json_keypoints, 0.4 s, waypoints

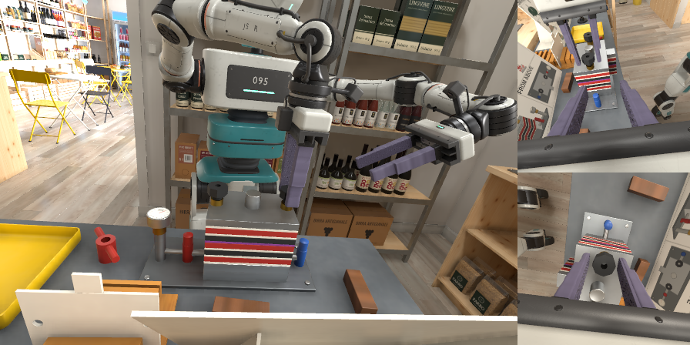R 551 -32 1041, 0 0 -100, 99 -13 0, 48. L 544 140 1094, -16 -85 -50, -98 19 0, 56. Base. Camera 955 -232 1265, -87 29 -39, 26 96 12
{"right": {"points": [551.2, -31.7, 1161.5, 517.0, -27.5, 1041.5, 584.8, -36.7, 1041.4]}, "left": {"points": [563.0, 242.4, 1153.9, 506.4, 147.4, 1093.8, 580.9, 133.3, 1093.8]}, "base": [0.0, 0.0, 0.000]}

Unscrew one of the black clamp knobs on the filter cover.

{"right": {"points": [551.6, -32.4, 1161.0, 528.3, -27.9, 1041.1, 574.1, -36.4, 1040.9]}, "left": {"points": [563.0, 242.5, 1154.0, 506.4, 147.6, 1093.8, 581.0, 133.4, 1093.9]}}
